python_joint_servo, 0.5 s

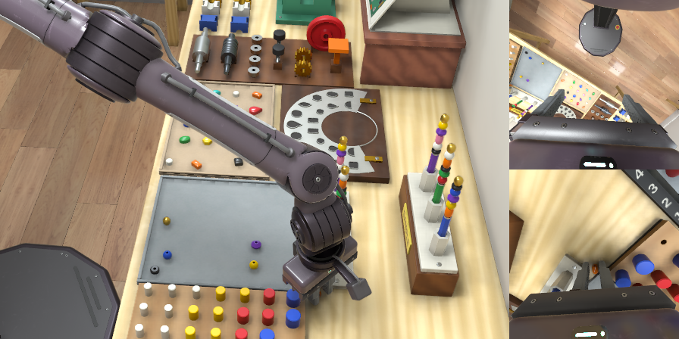R joints 73 57 -125 37 -38 37 -14, 481 -615 13, 15 12 -98, -96 -23 -17, 18. L joints 155 7 -109 116 -46 53 -150, 304 -52 413, 0 0 -100, 0 100 0, 110. Torso joints 857. Base. Camera 85 -1170 922, 32 65 -69, 90 -43 2
right.servo_j([1.274, 0.998, -2.174, 0.652, -0.667, 0.638, -0.242])
right.gripper.move(0.018)
left.servo_j([2.707, 0.121, -1.897, 2.022, -0.804, 0.921, -2.622])
left.gripper.move(0.110)
torso.move(0.857)
base.move(0.000, 0.000, 0.000)

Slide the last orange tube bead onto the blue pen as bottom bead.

right.servo_j([1.269, 1.003, -2.166, 0.665, -0.662, 0.625, -0.237])
right.gripper.move(0.009)
left.servo_j([2.707, 0.119, -1.897, 2.020, -0.804, 0.922, -2.623])
